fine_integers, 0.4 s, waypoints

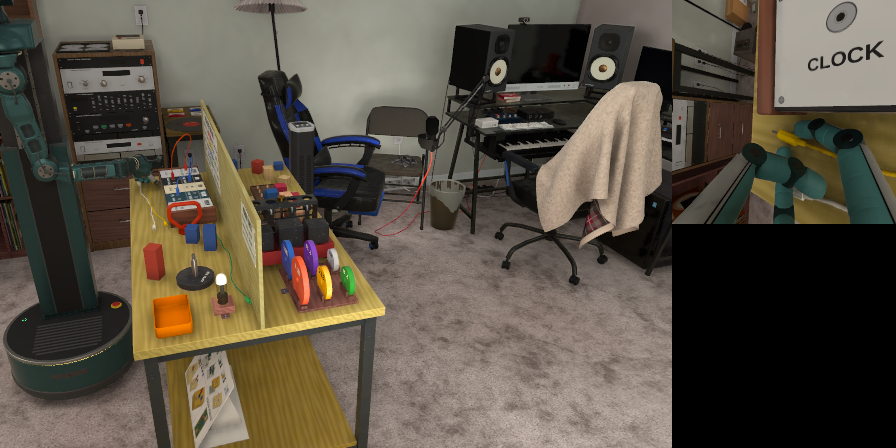R -132 426 841, -55 39 -74, 61 -43 -67, 32, tips 0 29 106, 19 11 153, -19 11 152. Base. Camera 2300 407 1792, -84 31 -45, 33 94 3
-13192,42615,84097,-21765,-11317,4335,3179,0,2949,10638,1857,1072,15255,-1876,1083,15241,0,0,0

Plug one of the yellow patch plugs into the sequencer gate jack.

-13201,42611,83818,-21822,-11289,4335,2099,0,2981,10619,960,524,15056,-981,536,15043,16,-1,6
